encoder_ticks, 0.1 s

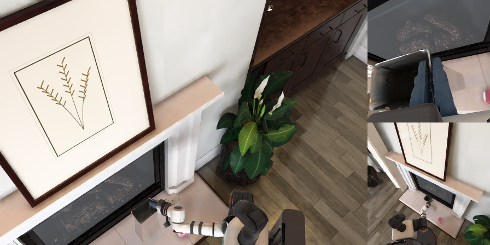R joints -5 -3 85 -45 -37 64, 484 -274 688, 72 -39 -58, -57 -81 -15, 8. Torso joints 689. Camera 265 475 2574, 6 -56 -82, -99 -15 3
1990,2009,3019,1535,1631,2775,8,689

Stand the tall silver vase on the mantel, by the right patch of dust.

1984,2011,3015,1536,1642,2786,0,716
